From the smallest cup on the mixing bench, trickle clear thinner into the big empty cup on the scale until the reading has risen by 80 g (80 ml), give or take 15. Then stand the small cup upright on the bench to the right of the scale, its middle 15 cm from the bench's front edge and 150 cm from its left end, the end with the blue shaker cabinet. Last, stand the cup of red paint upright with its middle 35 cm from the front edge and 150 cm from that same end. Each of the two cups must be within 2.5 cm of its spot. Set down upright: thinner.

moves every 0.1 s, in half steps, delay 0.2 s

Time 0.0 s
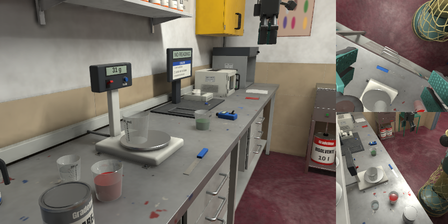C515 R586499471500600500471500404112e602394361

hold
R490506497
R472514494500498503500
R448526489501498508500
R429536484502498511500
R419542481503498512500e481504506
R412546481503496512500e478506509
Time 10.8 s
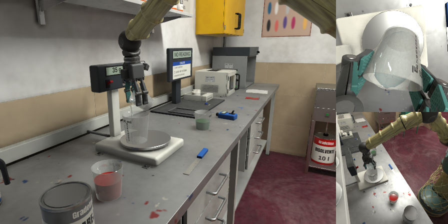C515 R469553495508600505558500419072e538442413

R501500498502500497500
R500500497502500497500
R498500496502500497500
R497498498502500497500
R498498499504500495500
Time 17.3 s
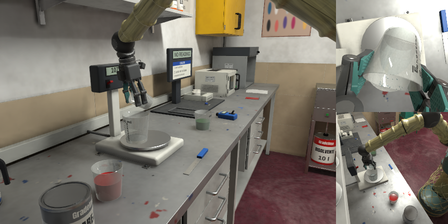C515 R468552494515598510558500419072e534445409

hold
hold
hold
hold
hold
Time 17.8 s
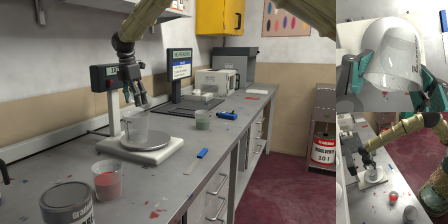C515 R468552494515598510558500419072e534445409

hold
hold
hold
hold
hold
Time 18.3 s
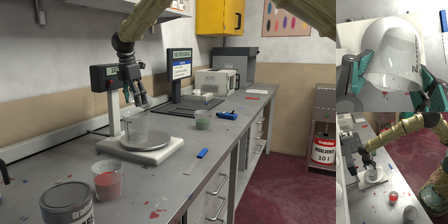C515 R468552494515598510558500419072e534445409

hold
hold
hold
hold
hold
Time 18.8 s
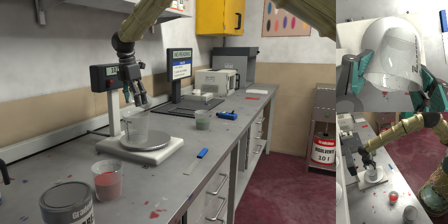C515 R468552494515598510558500419072e534445409

hold
hold
hold
hold
R509494512496504505500
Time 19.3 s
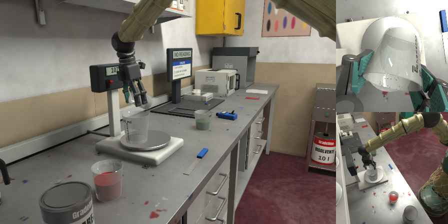C515 R468552494515598510558500419072e534445409

R519488527494508511500
R533482545490512517500
R543480555487516520500
R550480560486518525500
R554480561486518525500e573462573
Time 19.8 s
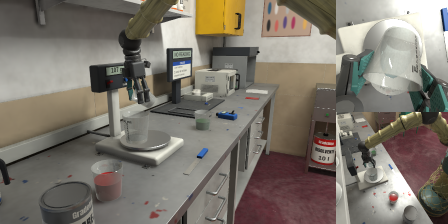C515 R472550500508600505554500416072e540441416

R563484556488520526500e578462569
R571488552489520527500e588460566
R578494549491520526500
R579496548491520526500
R579502545491522526500
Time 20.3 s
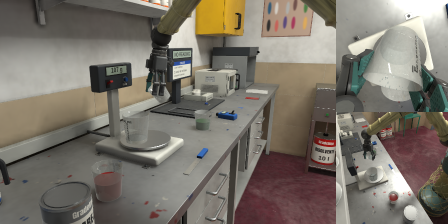C515 R491546517481598493536501407072e566428439

R579512542492522527500
R575532534495522526500
R572550527497522523500e604508571
R567562521499522522500e601520572
R564570518499522522500e614532579
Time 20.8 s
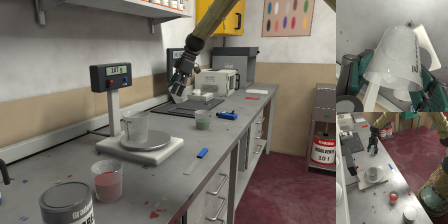C515 R510550528457590493517501402072e592424455

R565572517500522520500
R565572517500522520500e630560581
R562574514500520520500e622572575
R554574511500518520500e614580569
R540574507499514514500e594586561
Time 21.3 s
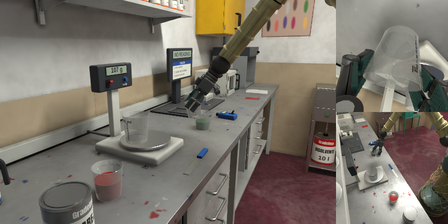C515 R529569534439579503496501400072e624435477

R525574504500510507500e577590554
R513564502e553578540
R504550498e533562530
R501534496502500501500e516542519
R499520494e508528513
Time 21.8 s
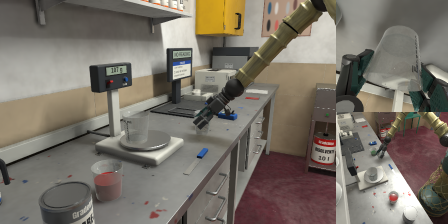C515 R539592537432572510484499401072e650461494

R499506492e500514507
Re492508504
hold
hold
R499498494
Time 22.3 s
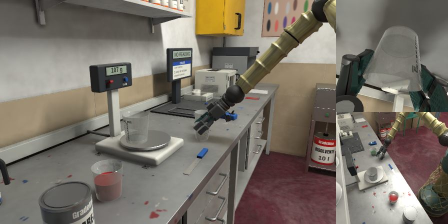C515 R539596537431572511484500401072e652464495

hold
hold
hold
hold
hold
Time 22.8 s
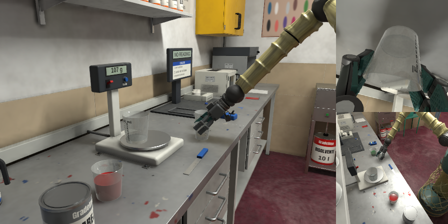C515 R539596537431572511484500401072e652464495

R500502500500500500540
hold
hold
hold
hold
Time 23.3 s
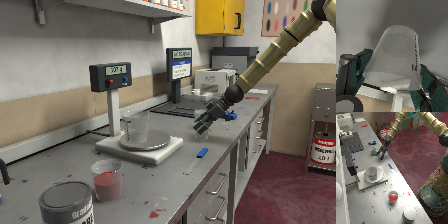C515 R539596536431572511484500401083e651464495

hold
R502500501
hold
hold
hold
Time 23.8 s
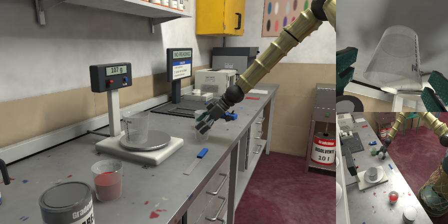C515 R539596537431572511484500401112e650464495

hold
hold
R498498493
hold
hold
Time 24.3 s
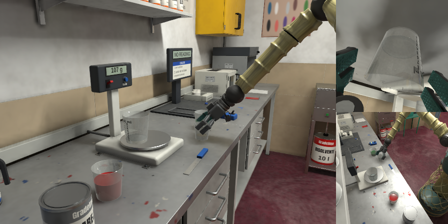C515 R539596537431572511484500401112e651464495

R498498496
hold
hold
Re486494499
Re477488497
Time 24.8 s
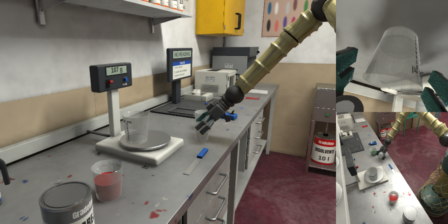C515 R539596537431572511484500401112e651465495

R500498497500500500500e472486497
Re468486496
R501496496e463482492
R504482495e468472486
R508462493e474458478
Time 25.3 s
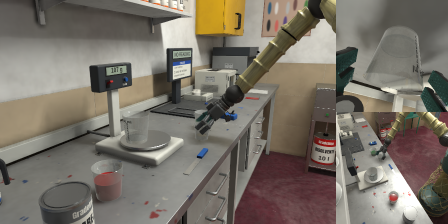C515 R539596537431572511484500401112e645460493

R511440488e471436465
R513424482e453416449
R495430461499500494500e425412440
R468450433499500492500e396420436
R448472413500500490500e401446448
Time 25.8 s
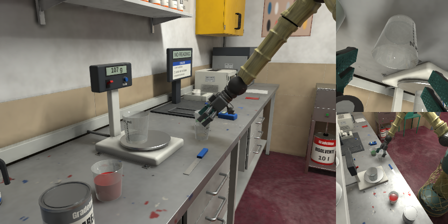C515 R541584535431571511484500401112e641445485

R440488407500500490500e432476471
R442496408499500492500e426482472
R446500416497500490500e381470445
R444504422497500490500e374468435
R441506423497498490500e405478443
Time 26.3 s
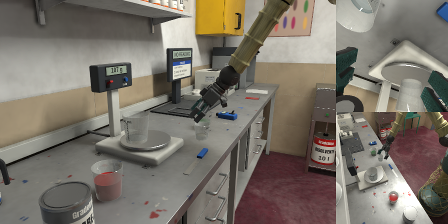C515 R527575510438578510484500401112e613427467

R445504421497498490500e430484450
R446498416499500492500e437484447
R442494408499500492500
R438494406499500492500
R439494409499500492500
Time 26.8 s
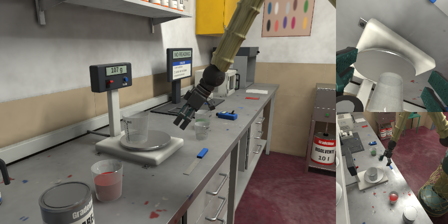C515 R512576491445583509484500401112e594423454

R441496413497498490500e478500483
R443496417497498490500e494506505
R443496417499500492500e491510508
R439496411499500492500e486516509
R439496409497498490500e480520510
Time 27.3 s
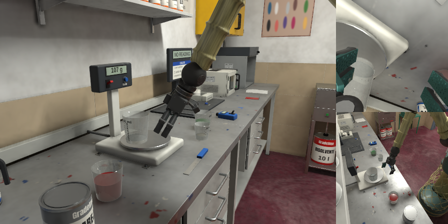C515 R493574464453588508484500401112e580421443

R442496411497498490500e472520504
R442496414499500492500
R441496413499500492500
R439496411497498490500e458526493
R444496418499498492500e457524487
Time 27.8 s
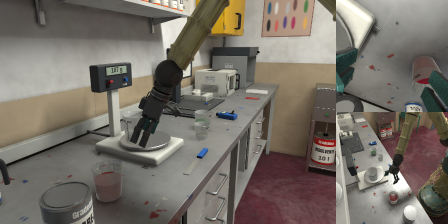C515 R477573442461592507484500401112e573425442

R450498427498500493500e459522481
R459498439498500493500e463518482
R466496449
R477498467498500499500
R492500487
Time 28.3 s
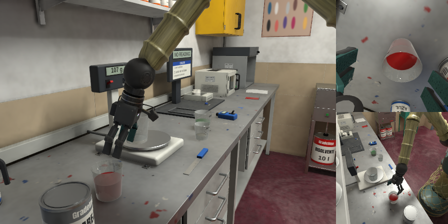C515 R462573419469595506484501401112e560431436

hold
hold
hold
hold
R493518500
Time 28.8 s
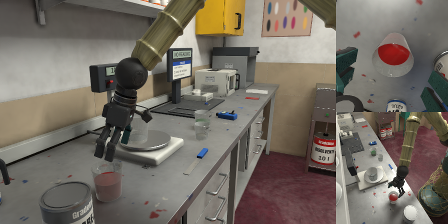C515 R460573416469595505484500401112e559432436

R487538500
R482554501e461530485
R479558501e458532483
R483552502e462532487
R486542499e468528489
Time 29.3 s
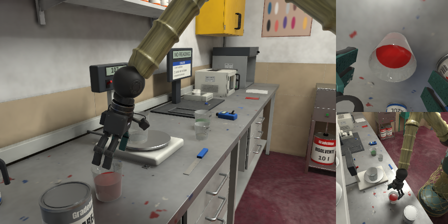C515 R457580417470595505484500401112e553437435

R490532500e474522491
R492524501e482516491
R496512499
hold
hold
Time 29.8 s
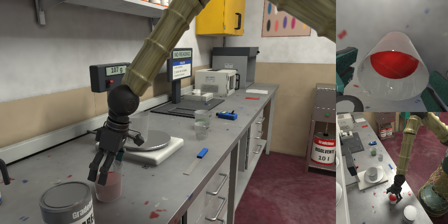C515 R453592417469595505484500401112e545444432

hold
hold
hold
R500500500500500500472
hold
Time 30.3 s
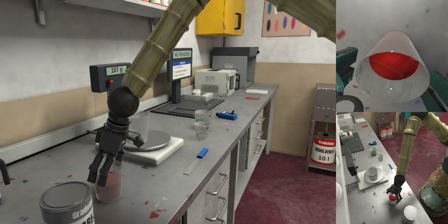C515 R453592417469595505484500401112e545444432

hold
hold
hold
hold
hold
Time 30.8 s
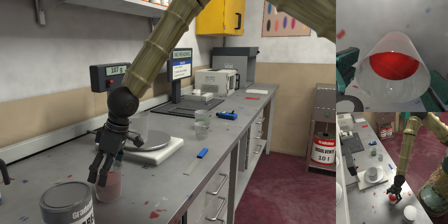C515 R453592417469595505484500401091e545444432

hold
hold
hold
R500482500
R502460501
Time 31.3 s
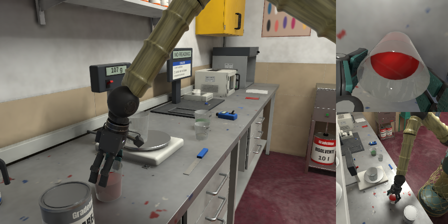C515 R453591417469595505484500401089e545444432

R510434507e543466523
R525418517500502500500e558456526
R549428532500504500500e569454532
R569450548500504500500e572456534
R577464558500506500500e573460533
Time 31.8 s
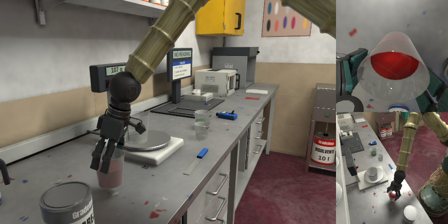C515 R456579419469595505483500401089e554437436

R578470559501506498500e573466533
R582472557501506498500e575470534
R582472557500506500500e579472532
R579472562500506500500e581478536
R572476567500508497500e580486540
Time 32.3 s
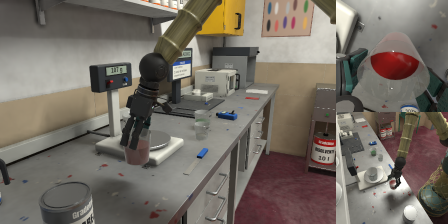C515 R476569434470595507478500402089e574426445

R559482577500508497500e575498547
R547490591500506500500e570512553
R538494596500506500500e563520556
R531496599501506498500e556526555
R526498598501506498500e554528551
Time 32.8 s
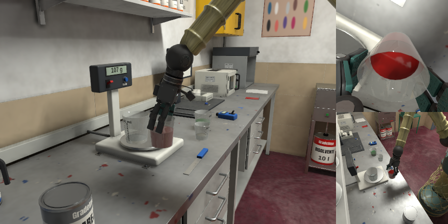C515 R496564457470595508472499404089e600425460

R528498596502508501500e554530548
R529496597502508501500e553530545
R529496597500506500500e551530541
R525498597500506500500
R521500599502506501500
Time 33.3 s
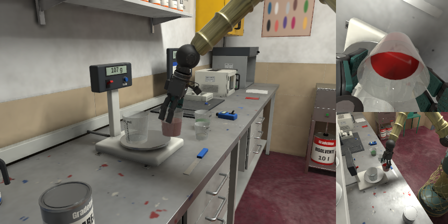C515 R504564485471595510466500406089e615434474

R508504599503506500500e523540535
R496510598501506498500e503540530
R485516596500508500500e490546530
R478518596502508501500e484550531
R476516595502506501500
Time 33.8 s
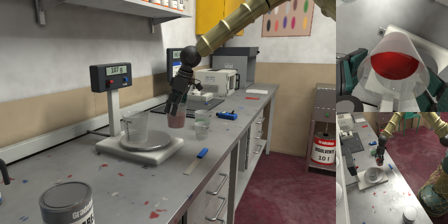C515 R507566512472595511461499408089e621447485

R474518593502506501500e490572540
R474518593502506501500
R476518595502506501500
R474518593502506501500
R474524588502506501500e464564521
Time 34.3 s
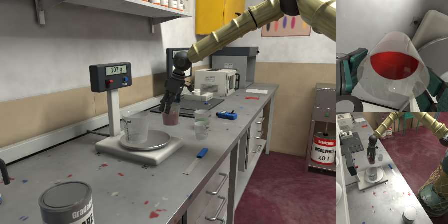C515 R501573540473595513456499410089e616465494

R478538569502506501500e476576525
R485552546e491582526
R493554522e496566519
R496546505e494542511
R496532495
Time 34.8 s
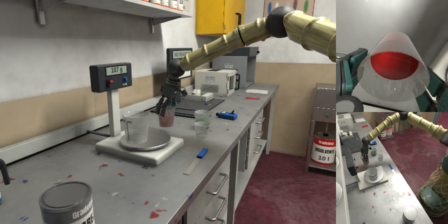C515 R497583559474595514452499412089e611481499

R497518490
R498504489
hold
R498500489
hold
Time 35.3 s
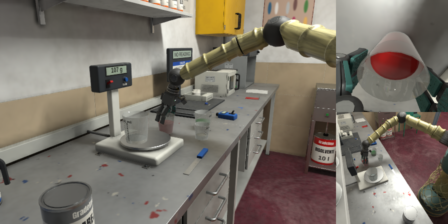C515 R496592561473595515452500412089e610485501

R501496496500500500500
hold
hold
hold
hold
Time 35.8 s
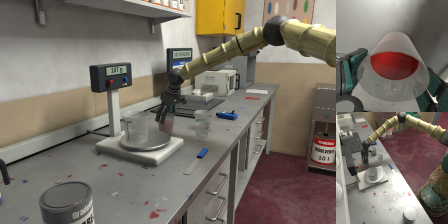C515 R496591560473595515452500412089e610486501

R501500498500500500523
hold
hold
R503502500
hold
